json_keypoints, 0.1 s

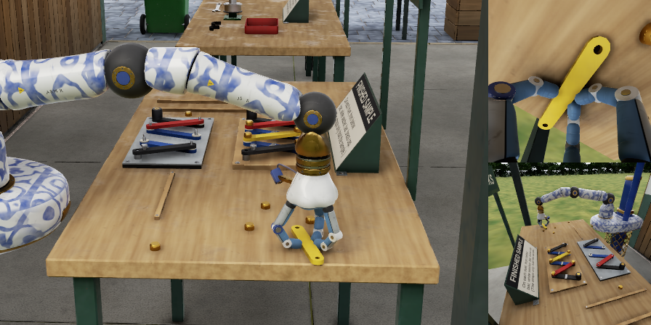R 702 -97 856, 0 -1 -100, 97 24 0, 18, tips 0 -24 129, 9 11 129, -7 11 129. Base. Camera 638 -1426 1491, -4 94 -34, 100 4 0
{"arm": {"points": [702.3, -96.0, 975.9, 683.9, -101.4, 855.9, 720.9, -92.2, 855.9], "thumb": [0.0, -24.0, 129.5], "index": [8.8, 11.0, 128.6], "middle": [-7.1, 11.0, 128.6]}, "base": [0.0, 0.0, 0.000]}

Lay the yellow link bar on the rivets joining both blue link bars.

{"arm": {"points": [703.7, -96.4, 974.6, 693.5, -99.4, 854.5, 715.6, -93.9, 854.7], "thumb": [0.0, -12.2, 126.6], "index": [4.0, 2.1, 123.4], "middle": [-1.5, 1.1, 122.5]}, "base": [0.2, 0.1, 0.001]}
